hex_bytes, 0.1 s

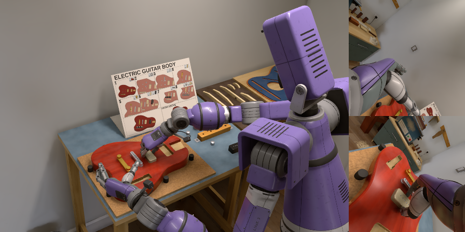R -54 1106 1276, -22 92 34, -84 0 -55, 17, tips 15 25 123, 16 71 125, 6 43 71, -10 40 63. L -134 872 940, -5 0 100, 99 -12 5, 96, tips 15 12 123, 21 -106 124, 4 -106 125, -13 -107 122. Base. Camera 1181, 3 58 81, 100 -5 0

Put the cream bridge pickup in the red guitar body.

80D7497A583C803880BEF7F57B380E7F3843804800800800800800812800800800800800800000800800800800800800800800800800800800800800800
